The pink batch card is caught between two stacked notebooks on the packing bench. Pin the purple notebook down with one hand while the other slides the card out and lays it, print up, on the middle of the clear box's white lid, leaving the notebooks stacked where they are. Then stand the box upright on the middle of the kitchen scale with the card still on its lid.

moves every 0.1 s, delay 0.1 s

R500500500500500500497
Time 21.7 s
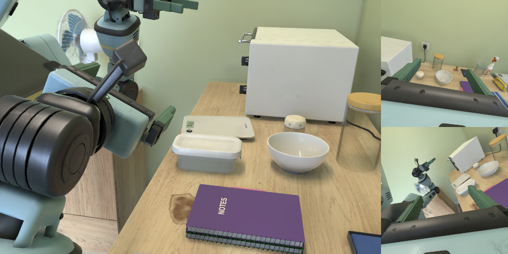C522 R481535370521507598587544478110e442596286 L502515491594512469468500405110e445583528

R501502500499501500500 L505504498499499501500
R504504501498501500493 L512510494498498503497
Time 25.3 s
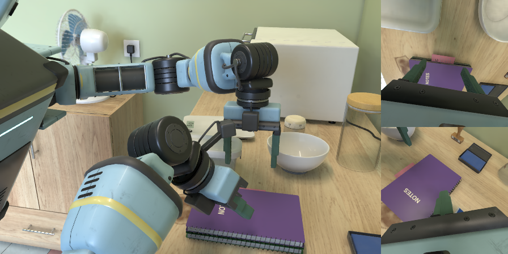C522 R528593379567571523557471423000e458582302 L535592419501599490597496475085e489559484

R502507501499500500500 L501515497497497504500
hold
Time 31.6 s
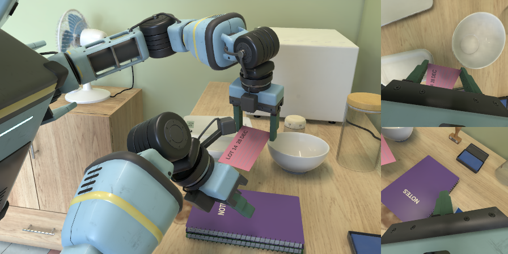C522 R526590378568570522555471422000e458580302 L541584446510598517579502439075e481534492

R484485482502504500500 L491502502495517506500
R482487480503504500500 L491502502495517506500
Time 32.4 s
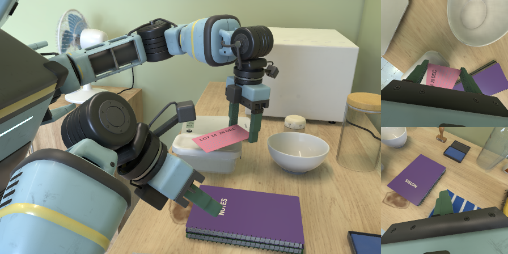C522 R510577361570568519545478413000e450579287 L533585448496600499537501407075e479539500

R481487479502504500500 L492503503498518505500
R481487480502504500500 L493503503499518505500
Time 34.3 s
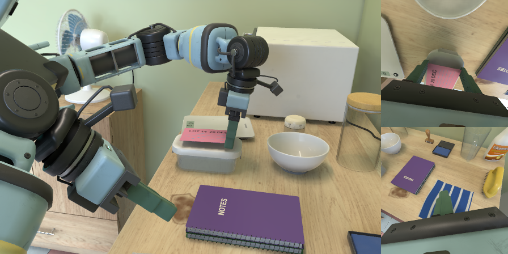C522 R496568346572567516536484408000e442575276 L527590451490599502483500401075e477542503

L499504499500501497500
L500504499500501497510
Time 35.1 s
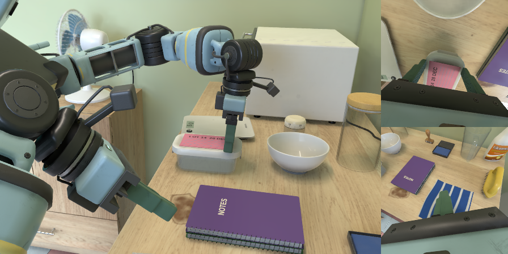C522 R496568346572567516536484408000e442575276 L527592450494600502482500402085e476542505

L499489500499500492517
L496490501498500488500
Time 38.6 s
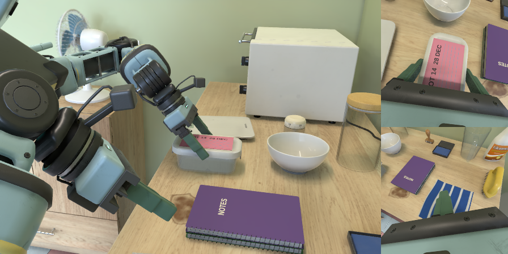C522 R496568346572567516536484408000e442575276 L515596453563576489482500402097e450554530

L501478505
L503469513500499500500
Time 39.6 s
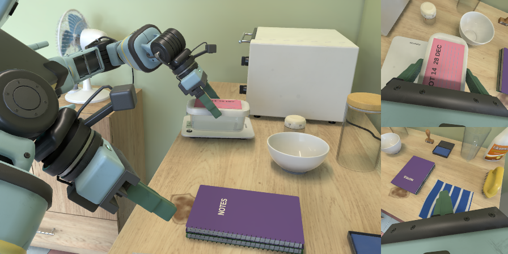C522 R496568346572567517536484408000e442575276 L524581489564577495493500400097e429557538

L512501551500496500500e487506502
L509507540500496500500e491507501
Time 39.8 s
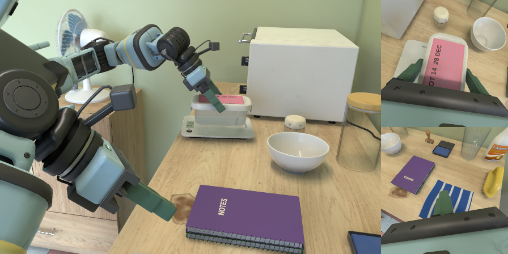C522 R496568346572567517536484408000e442575276 L526581498564577497495500400097e427558538

Re501501501 L507513529e493506501
L504518517
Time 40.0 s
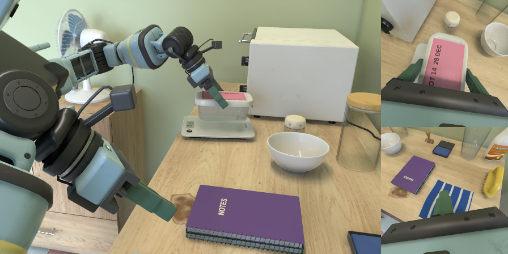C522 R496568346572567516536484408000e443576276 L529583508564577498498500400097e425560539

L502520509
L500518503
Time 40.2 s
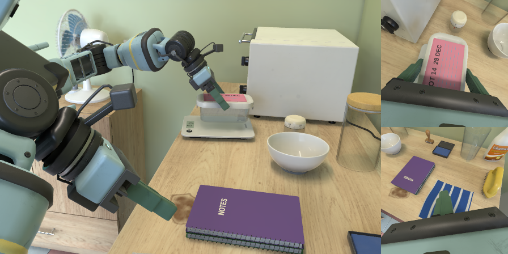C522 R496568346572567517536484408000e442576276 L530586511564577499498500400097e424560539

L500512500
hold
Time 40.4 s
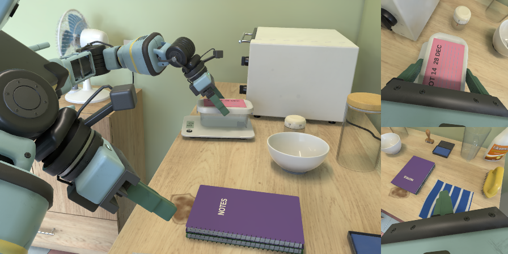C522 R496568346572567517536484408000e442576276 L530591512564577499498500400097e423561539

L499503500500499500500
hold
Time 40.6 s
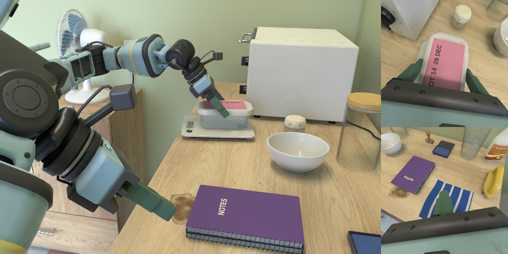C522 R496568346572567517536484408000e442576276 L530591512564577499499500400097e423561539

hold
L500500500500500500500
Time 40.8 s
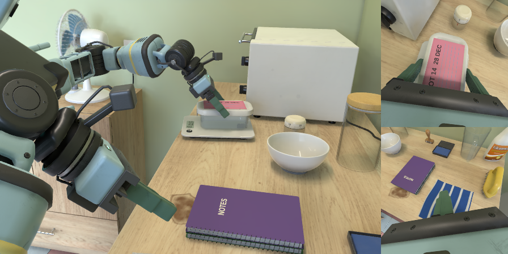C522 R496568346572567517536484408000e442576276 L530591512565576500499500400097e423561539

hold
hold
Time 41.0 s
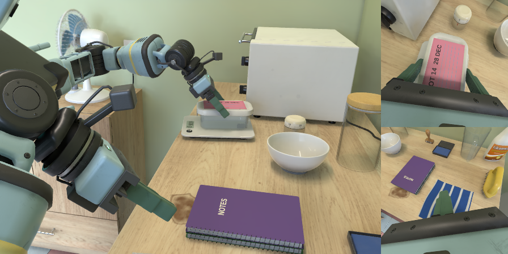C522 R496568346572567516536484408000e442576276 L530591512565576500499500400097e423561539

hold
L500500500500500500513
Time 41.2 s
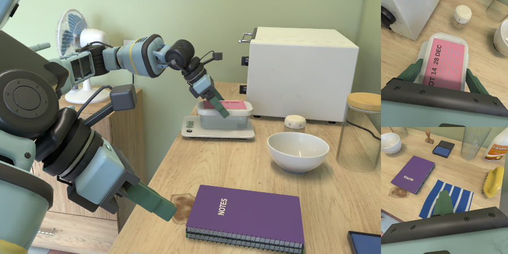C522 R496568346572567516536484408000e442576276 L530591512565576500499500400097e423561539

hold
hold
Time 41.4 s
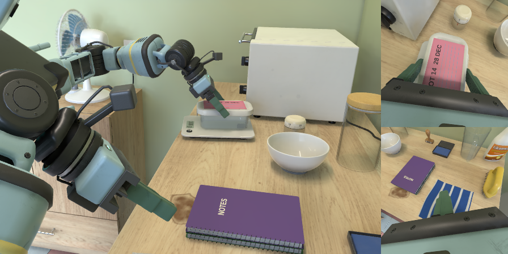C522 R496568346572567516536484408000e442576276 L530591512565576500499500400110e423561539

hold
hold
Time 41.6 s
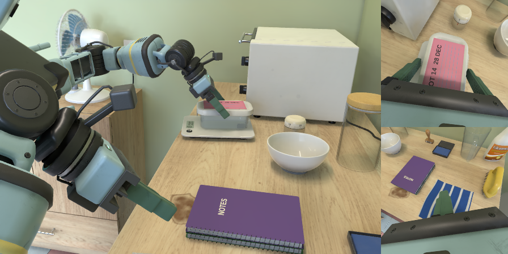C522 R496568346572567516536484408000e442576276 L530591512565576500499500400110e423561539

L499494500
L497487500
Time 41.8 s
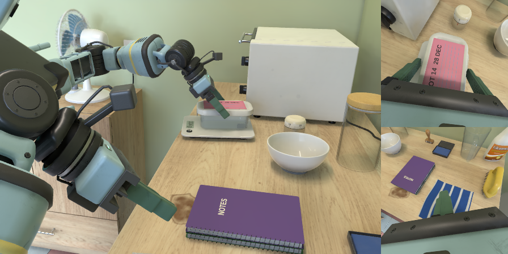C522 R496568346572567516536484408000e442576276 L530591512564576500499500400110e423561539

L493477500
L490468500
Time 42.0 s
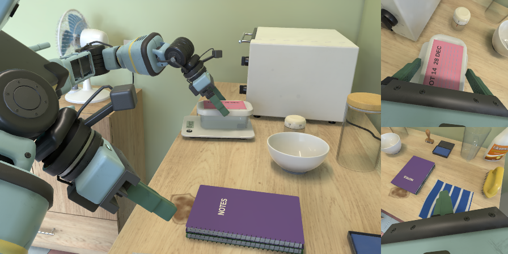C522 R496568346572567516536484408000e442576276 L529587512565576500499500400110e422560539

L486461500
L482458500500500501500
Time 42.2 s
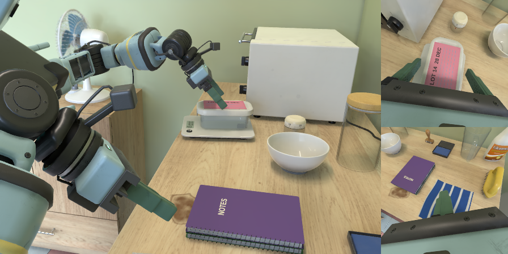C522 R496568346572567516536484408000e442576276 L527580512565576499499500400110e422560539

L482461500
L484466500
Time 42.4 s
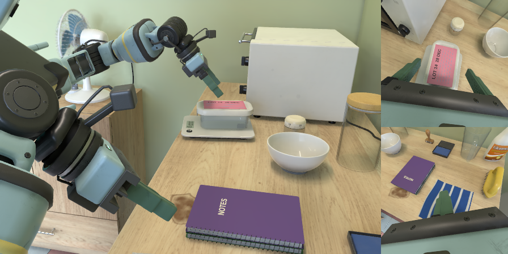C522 R496568346572567516536484408000e442576276 L523573512564577499499500400110e421560539

L488475500
L491482500
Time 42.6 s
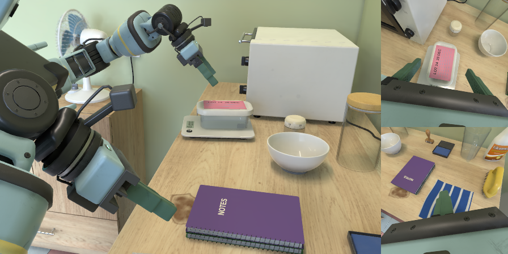C522 R496568346572567517536484408000e442576276 L519564512564577499499500400110e422559539

L495490500
hold
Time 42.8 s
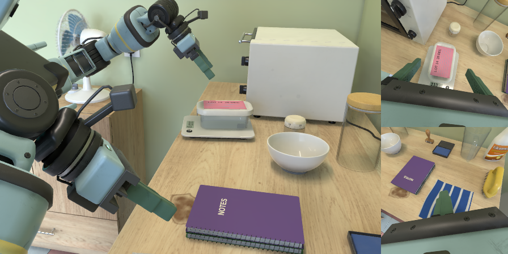C522 R496568346572567517536484408000e442576276 L517560512564577499499500400110e422559539

hold
hold
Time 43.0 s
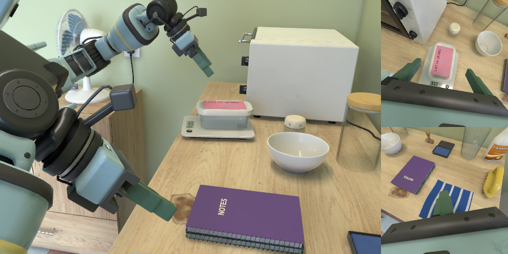C522 R496568346572567517536484408000e442576276 L517560512564577499499500400110e422559539

R500500500500500500540
R500500500500500500540
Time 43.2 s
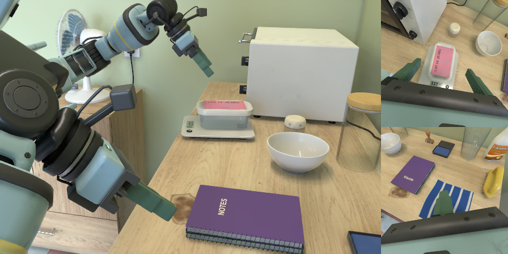C522 R496568346572567516536484408000e442576276 L517560512564577499499500400110e422559539

R500500500500500500540
R500500500500500500540
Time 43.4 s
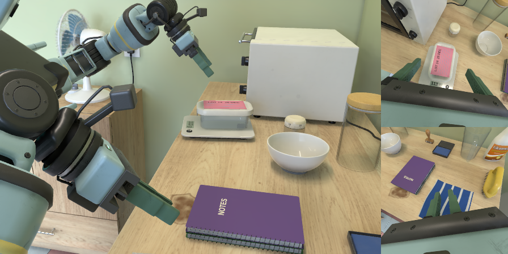C522 R496568346572567516536484408026e442576276 L517560512564577499499500400110e422559539

R500500500500500500540
R500500500500500500540
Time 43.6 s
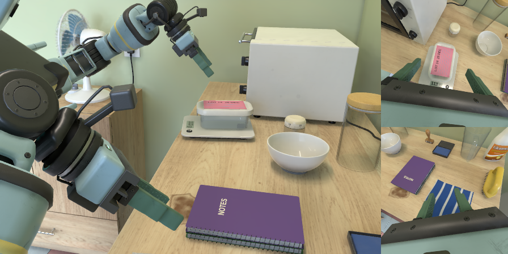C522 R496568346572567516536484408055e442576276 L517560512564577499499500400110e422559539

R500500500500500500540
R500500500500500500533
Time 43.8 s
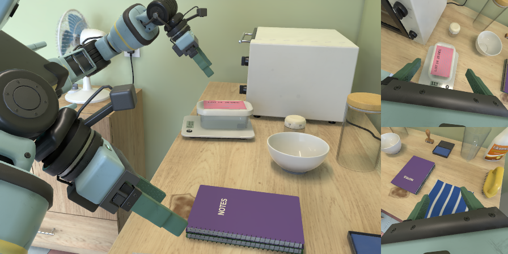C522 R496568346572567516536484408091e442576276 L517560512564577499499500400110e422559539

hold
hold
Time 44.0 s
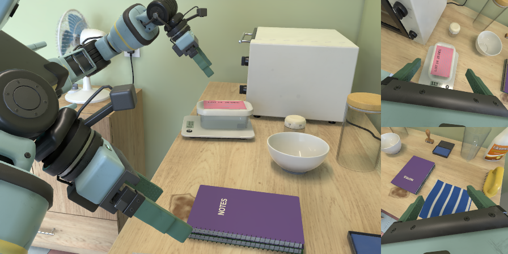C522 R496568346572567516536484408110e442576276 L517560512564577499499500400110e422559539

hold
hold
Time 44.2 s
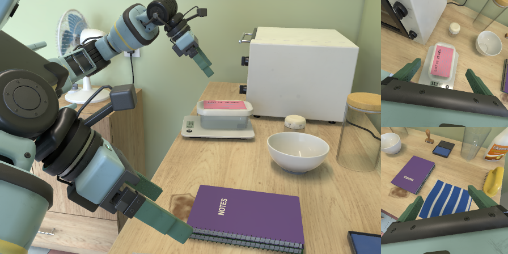C522 R496568346572567516536484408109e442576276 L517560512564577499499500400110e422559539

hold
hold
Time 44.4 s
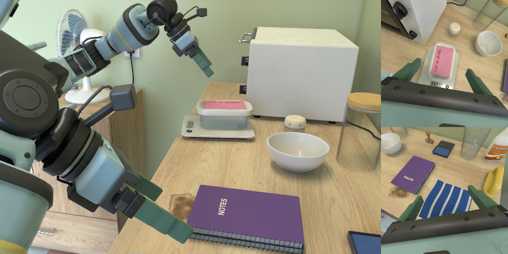C522 R496568346572567516536484408109e442576276 L517560512564577499499500400110e422559539

hold
hold
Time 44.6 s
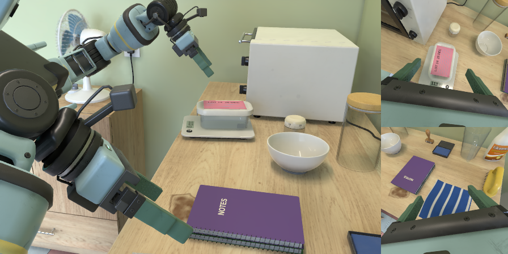C522 R496568346572567516536484408109e442576276 L517560512564577499499500400110e422559539

hold
hold
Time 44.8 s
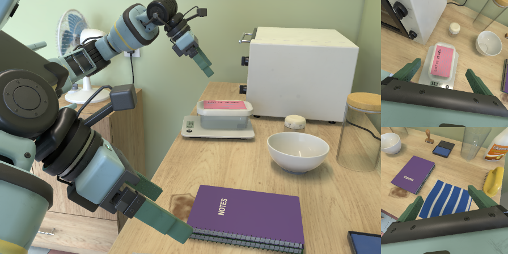C522 R496568346572567516536484408109e442576276 L517560512564577499499500400110e422559539

done
